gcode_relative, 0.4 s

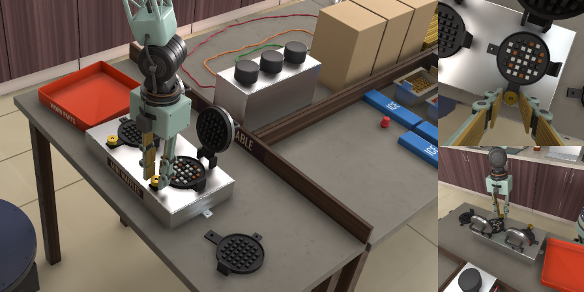R 657 211 41, 0 0 -100, 100 -3 0, 37. Base. Camera 1351 -632 1045, -41 66 -63, 80 60 10

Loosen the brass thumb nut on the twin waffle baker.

G91 G1 X0.0 Y0.0 Z0.0 A0.0 B0.0 C-35.0 S37.0
